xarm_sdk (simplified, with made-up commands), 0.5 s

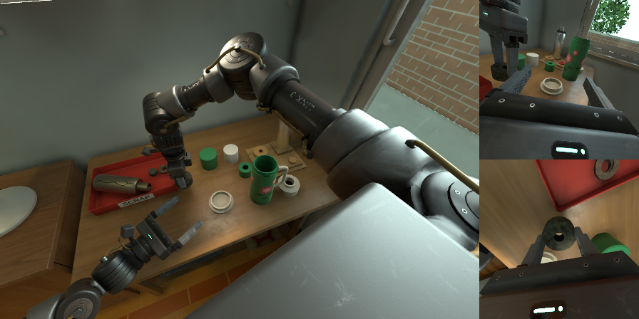R 565 -84 90, 4 2 -100, 93 -36 3, 58. L 410 -42 130, 26 -97 0, -97 -26 0, 102. Base. Camera 116 -41 660, 55 -35 -76, -54 -84 0
right.set_servo_cartesian([565.0, -83.7, 90.1, 178.4, -1.7, 68.8])
right.set_gripper_position(445)
left.set_servo_cartesian([410.1, -41.8, 129.8, -76.6, -89.7, -178.6])
left.set_gripper_position(786)
base.move(0.0, 0.0, 0.0)

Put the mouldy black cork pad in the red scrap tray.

right.set_servo_cartesian([641.5, -27.9, 90.3, 176.3, -2.8, 77.7])
right.set_gripper_position(414)
left.set_servo_cartesian([410.0, -41.9, 129.8, -73.0, -89.7, -182.1])
base.move(0.1, 0.0, 0.0)
